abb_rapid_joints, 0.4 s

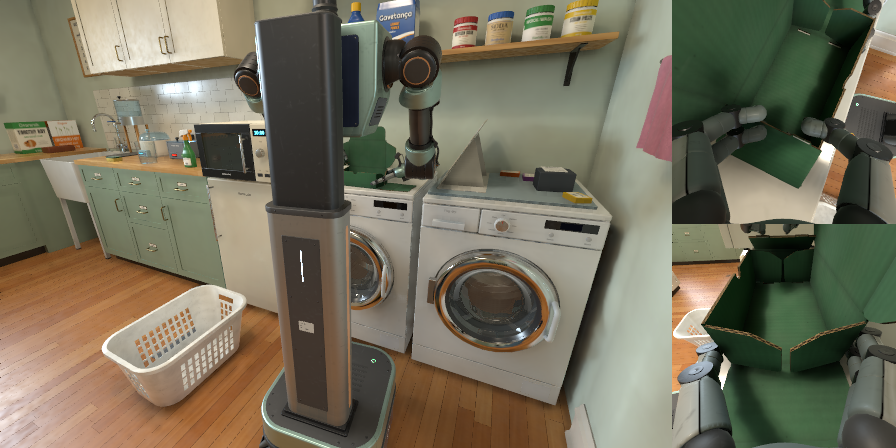R joints 26 1 62 67 -79 1, 597 -32 883, 19 90 -40, 98 -19 4, 126, tips 0 -73 145, 12 77 144, -12 75 146. L joints 37 5 75 37 -101 19, 625 150 948, 14 -53 -84, -98 -21 -4, 34, tips 0 26 130, 12 -25 131, -12 -25 131. Torso joints 745. Base. Camera -799 -339 1195, 88 33 -35, 35 -94 -3
T_ROB_R: MoveAbsJ [25.8,0.5,62.3,66.5,-78.7,0.6], vmax, fine, tool0;
T_ROB_R: g_MoveTo 126.1;
T_ROB_R: Set_thumb [0.0,-73.3,145.5];
T_ROB_R: Set_index [11.5,76.7,144.4];
T_ROB_R: Set_middle [-11.5,74.9,146.0];
T_ROB_L: MoveAbsJ [36.6,4.7,75.2,36.6,-100.8,19.4], vmax, fine, tool0;
T_ROB_L: g_MoveTo 34.1;
T_ROB_L: Set_thumb [0.0,26.1,129.7];
T_ROB_L: Set_index [11.5,-25.0,130.7];
T_ROB_L: Set_middle [-11.5,-25.2,130.7];
Set_torso [745.3];
Set_base [0.0,0.0,0.0];

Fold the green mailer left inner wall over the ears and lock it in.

T_ROB_R: MoveAbsJ [25.9,0.5,62.2,66.5,-78.7,0.7], vmax, fine, tool0;
T_ROB_R: g_MoveTo 117.1;
T_ROB_R: Set_thumb [0.0,-60.3,149.5];
T_ROB_R: Set_index [11.5,72.1,146.3];
T_ROB_R: Set_middle [-11.5,58.9,151.0];
T_ROB_L: MoveAbsJ [36.2,5.9,74.6,36.4,-99.4,49.5], vmax, fine, tool0;
T_ROB_L: g_MoveTo 39.8;
T_ROB_L: Set_thumb [0.0,29.2,129.7];
T_ROB_L: Set_index [11.5,-28.1,130.4];
T_ROB_L: Set_middle [-11.5,-27.4,131.0];
Set_base [0.0,-0.1,0.0];
